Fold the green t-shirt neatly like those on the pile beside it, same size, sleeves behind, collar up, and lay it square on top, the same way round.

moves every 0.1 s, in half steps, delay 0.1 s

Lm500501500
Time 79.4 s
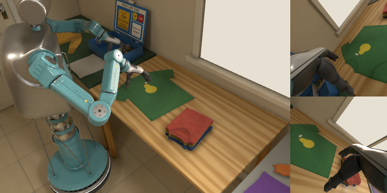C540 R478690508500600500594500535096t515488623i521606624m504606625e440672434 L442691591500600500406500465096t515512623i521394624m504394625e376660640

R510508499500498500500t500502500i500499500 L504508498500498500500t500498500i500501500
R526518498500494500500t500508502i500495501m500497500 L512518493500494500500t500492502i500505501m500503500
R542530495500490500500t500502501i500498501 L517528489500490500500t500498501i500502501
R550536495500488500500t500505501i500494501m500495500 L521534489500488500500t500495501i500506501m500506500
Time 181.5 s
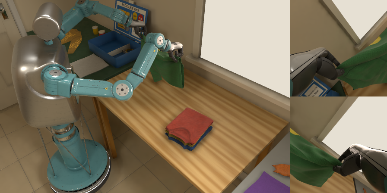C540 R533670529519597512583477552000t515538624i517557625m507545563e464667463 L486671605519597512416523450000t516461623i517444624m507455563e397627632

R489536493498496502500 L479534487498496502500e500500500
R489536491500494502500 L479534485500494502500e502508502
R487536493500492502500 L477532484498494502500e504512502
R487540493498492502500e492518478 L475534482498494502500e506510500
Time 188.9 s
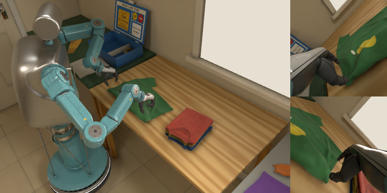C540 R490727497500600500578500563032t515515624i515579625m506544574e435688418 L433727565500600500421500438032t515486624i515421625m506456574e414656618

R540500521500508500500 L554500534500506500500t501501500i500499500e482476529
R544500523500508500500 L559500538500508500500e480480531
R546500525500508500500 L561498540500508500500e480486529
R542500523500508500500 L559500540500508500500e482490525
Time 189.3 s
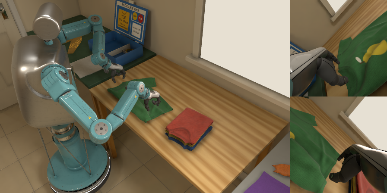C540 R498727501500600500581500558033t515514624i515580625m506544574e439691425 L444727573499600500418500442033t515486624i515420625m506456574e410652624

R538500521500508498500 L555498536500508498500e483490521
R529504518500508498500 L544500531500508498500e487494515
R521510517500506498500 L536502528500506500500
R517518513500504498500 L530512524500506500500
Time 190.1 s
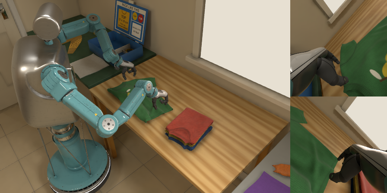C540 R508733508501600500586499551033t515514624i515580625m506544574e444695437 L460732584500600500413500450033t515486624i515420625m506456574e405652630

R505522508500502498500 L509530509500504498500
R502514504 L504516506
hold
L500500500
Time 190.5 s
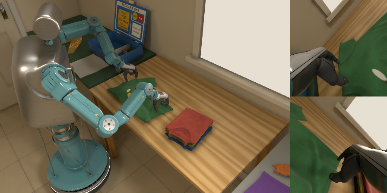C540 R509737509502600500587498550033t515514624i515580625m506544574e444697439 L461736586501600500412501452033t515486624i515420625m506456574e405656630

Le504494496
hold
hold
R500506500 L498506500
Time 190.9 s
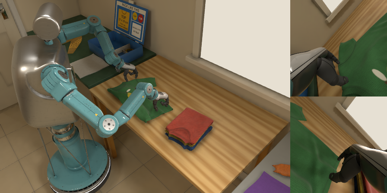C540 R509737509502600500587498550033t515514624i515580625m506544574e444698439 L461737586501600500412501452033t515486624i515420625m506456574e405655630

R502512502 L498512502
R504518502 L498516502
R504520502 L498518502t500499500i500501500
R504520502 L496520502
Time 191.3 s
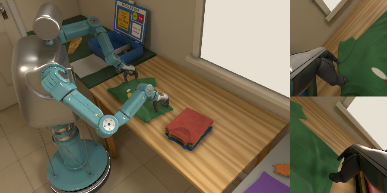C540 R509739510502600500587498550033t515514624i515580625m506544574e443698440 L461739586501600500412501452033t515486624i515420625m506456574e405657630

R504518502 L496520502
R504516502 L496518502
R502514502 L498514500
L500508500
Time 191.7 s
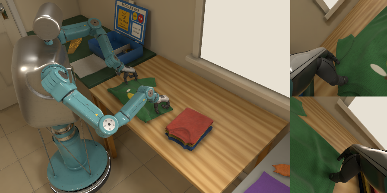C540 R510743510502600500587498550033t515514624i515580625m506544574e443699441 L460743587501600500412501452032t515486624i515421625m506456574e405660630

R500506500t500501501
hold
hold
Rt500503500i500497500 Lt500498500i500502500
Rt500504500 Lt500496500i500504500
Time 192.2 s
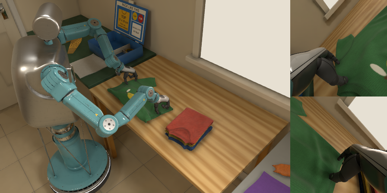C540 R510743510502600500587498550033t515513625i515580625m506544574e443700441 L460743587501600500412501452032t515486624i515421625m506456574e405660630

R500508500t501508499i501493499m500500497 Lt500492499i501508499m500500497
Rt501511499i501491499 Lt500490499i501510499
Rm500500497 Lt501490499i501509499m500500497
Rt501509499i500494500m500500497 L500506500t501492499i501506499m500500497
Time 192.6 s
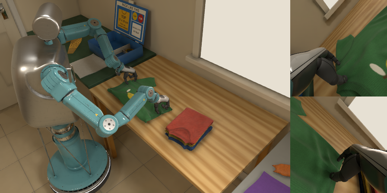C540 R510743510502600500587498550024t515519624i516572624m506544572e443700441 L460743587501600500412501452022t515479624i516429625m506456571e405660630

Rt501508499i500495500m500500497 Lt500494500i500505500m500500497
Rm500500497 Lt500497500i500502500m500500497
Rt500505500i500496500m500500497 Lt500497500i500502500m500500497
Rm500500497 L500506502t500497500i500502500m500500497
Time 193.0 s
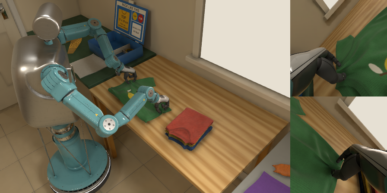C540 R510743510502600500586498550014t516526623i516567624m506544569e443700441 L460743586501600500412501452014t515474623i516433624m506456568e405660630

Rt500504500i500497500m500500497 Lt500496500i500503500
Rt500503500m500501498 Lt500495500i500504500m500499498
Rt500503500i500497500 Lt500495499i500504499m500499498
Ri500498500 Lt500495499i500505499
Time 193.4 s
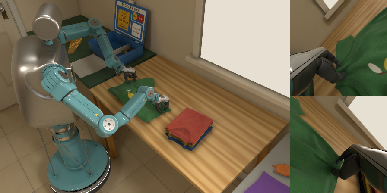C540 R510743510502600500586498550010t515529623i516564625m506544565e443700441 L460743587501600500412501452010t515471623i516436624m506456565e405660630

Rt500503500i500497500m500500501 Lt500495499m500499498
Rt500505499i500495499m501500500 Li500504500
Rt500506499m500500499 Lt500496500
Rt500506499i500495499 Li500504500
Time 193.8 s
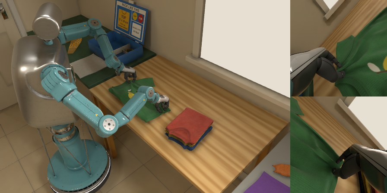C540 R510743510502600500586498550007t515531623i516561625m506544565e443700441 L460743587501600500412501452005t515467622i516439624m506455563e405660630

Rt501505499i501496499 Lt500496500i500504499
Rt501505499m500501499 Lt500496499i500505499
Ri500496499 Li501504499
Lt500497499
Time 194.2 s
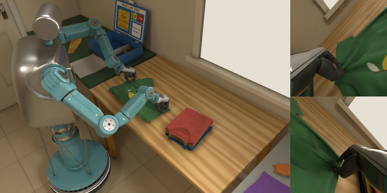C540 R510743510502600500586498550000t516536622i517557624m506545563e443700441 L460743587502600500412502452000t516463622i516443624m506455562e405660630

Li500503499
Rt500504499 Lt500497500
Ri500497499
hold
Lt500497499i500504499
hold
hold
Lt500497499
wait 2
R500496498 L500496500
R500490498 L500488500
R502484500 L500484500
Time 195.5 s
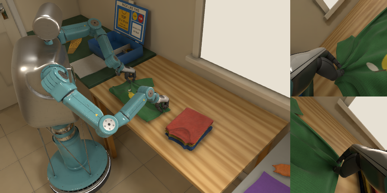C540 R510743510502600500587498550000t516537622i516556624m507545563e443699441 L460743587501600500412501452000t515462623i516444624m506455562e405660630

R500484500 L500486500
R500490500 L500492500
Rt500503500
Rt500501500i500498500 Lt500499500i500501500m500500502
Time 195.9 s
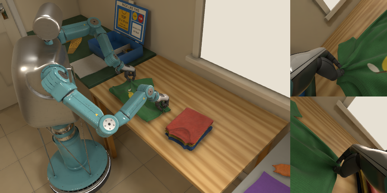C540 R510740510502600500587498550000t516537622i516556624m507545563e443699441 L460740587501600500412501452000t515462623i516444624m506455562e404658630

R500502500i500499500 Lt500505501i499495501m500502507
R500504500t500499500i500501500m500500502 L500504500t500509502i499491502m500501508
R500506500t499495501i499504501m500498507 L500506500m500501506
R500508500t499489501i499511501m500499507 L500506500t500509501i500492501e506498494
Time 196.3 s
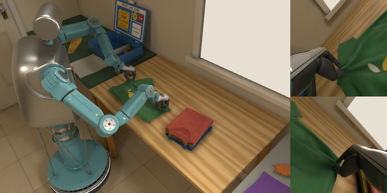C540 R510740510502600500587498550000t516537623i516557624m507545563e443699441 L460741587501600500412501452003t515466623i516440625m506457568e404659630

R500508500t500489501i499510501 L500506500i500495500m500500502
R500508500m500500502 L500508500m500500502
R500508500m500500502 L498510500m500500502
R500510500 L500510500m500500502
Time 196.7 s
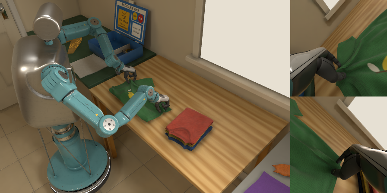C540 R510742510502600500587498550015t515526624i515567625m507544570e443699441 L460742587501600500412501452015t515474624i516432625m506457571e405659630

R500510500m500500502 L500508500m500500502
Rm500500502 L500506500
Rt500500501
Rm499500502 Li499500500
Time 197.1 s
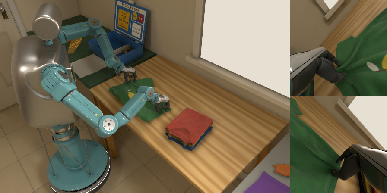C540 R510743510502600500587498550016t515525624i515568625m507544573e443700441 L460743587501600500412501452015t515474624i516432625m506457574e405659630

hold
Lt500501500
Rm500500501
Rt500501500i500498500 Lt500499500i500502500
Rt500504499i500497499 Lt501497500i501504500
Rt501508498i501493498m500500497 Lt501492499i501507499m500500497
R500508500t501511498i501492498 Lt501490498i501509498
Rm500500497 L500508500t501491498i501508498m500500497
